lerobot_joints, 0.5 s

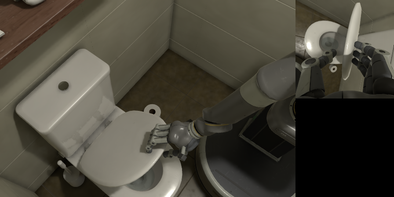R joints 29 28 -15 140 -5 -30 54, 429 -351 738, 45 -42 -79, 15 -84 53, 49, tips 0 -37 176, 30 36 178, 0 35 178, -30 36 178. Torso joints 620. Camera 713 -197 1765, -36 -28 -89, -62 79 1
{"j1.pos": 29.3, "j2.pos": 28.3, "j3.pos": -15.2, "j4.pos": 139.6, "j5.pos": -5.2, "j6.pos": -29.6, "j7.pos": 54.2, "grip.pos": 32, "thumb_x.pos": 0.0, "thumb_y.pos": -37.4, "thumb_z.pos": 175.7, "index_x.pos": 30.3, "index_y.pos": 35.6, "index_z.pos": 178.1, "middle_x.pos": 0.0, "middle_y.pos": 35.1, "middle_z.pos": 178.2, "ring_x.pos": -30.3, "ring_y.pos": 35.8, "ring_z.pos": 178.4, "t1.pos": 619.9}

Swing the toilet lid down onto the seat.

{"j1.pos": 25.2, "j2.pos": 50.0, "j3.pos": -12.0, "j4.pos": 142.6, "j5.pos": 11.6, "j6.pos": -64.2, "j7.pos": 52.5, "grip.pos": 32, "thumb_x.pos": 0.0, "thumb_y.pos": -36.6, "thumb_z.pos": 175.8, "index_x.pos": 30.3, "index_y.pos": 35.7, "index_z.pos": 177.9, "middle_x.pos": 0.0, "middle_y.pos": 34.6, "middle_z.pos": 178.1, "ring_x.pos": -30.3, "ring_y.pos": 35.0, "ring_z.pos": 178.6, "t1.pos": 620.8}
